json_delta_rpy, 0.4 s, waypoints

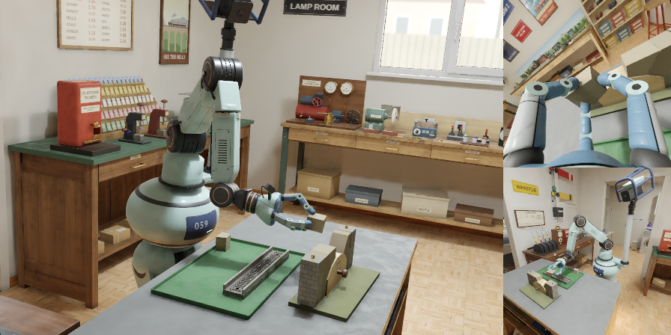R 575 -74 162, 91 39 -15, 3 -43 -90, 37, tips 0 -22 144, 25 12 146, -27 12 146. Base. Camera 1341 -1247 615, -63 75 -22, 76 65 6

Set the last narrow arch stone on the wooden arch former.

{"arm": {"position": {"x": 33.1, "y": 8.6, "z": -17.8}, "rotation": {"roll": 4.8, "pitch": -5.1, "yaw": -10.5}, "grip": 0.15, "thumb": {"thumb_x": 0.0, "thumb_y": 5.6, "thumb_z": -2.2}, "index": {"index_x": -18.4, "index_y": -5.3, "index_z": -7.1}, "middle": {"middle_x": 20.0, "middle_y": -5.0, "middle_z": -8.0}}, "base": {"forward": -0.1, "left": -0.2, "turn_left": 0.0}}
